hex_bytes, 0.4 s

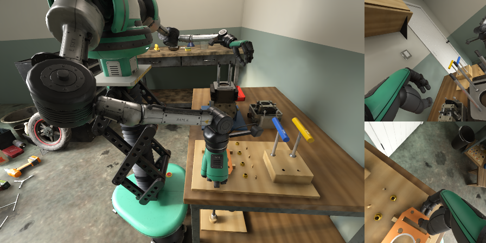R 96 447 407, 7 82 57, -10 57 -81, 13, tips 15 33 125, 23 61 126, 6 60 125, -10 40 66, -22 39 59. L 300 199 876, 28 81 -52, -34 59 73, 16, tips 15 -32 125, 24 -63 126, 6 -63 125, -10 -40 66, -21 -39 59. Base. Camera 1242, -3 51 86, 100 6 0

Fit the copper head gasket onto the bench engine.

7F97EA828800800800DD0800800800800800800800800800800800800800800800800800800800800800D52800800800800800800800800800800800800800800800800800800
